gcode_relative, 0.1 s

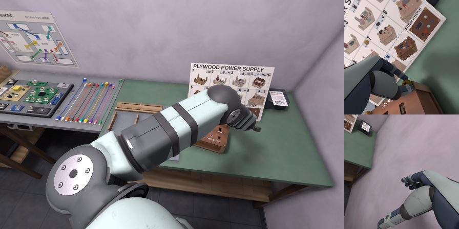R 332 -455 549, 0 0 -100, 100 0 0, 81, tips 13 -10 103, 18 89 104, 3 90 105, -11 90 102. L 639 158 95, 0 0 -100, -84 -55 0, 4, tips 13 -28 104, 14 -50 106, 5 -38 59, -9 -35 51. Base. Head 43 52. Camera 110 50 765, 45 42 -79, 69 -73 0

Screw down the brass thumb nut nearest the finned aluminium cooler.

T2 G91 G1 X0.0 Y0.0 Z0.0 A0.0 B0.0 C0.0 S0.0
T2 M100 (index) 1.6 0.4 -0.3
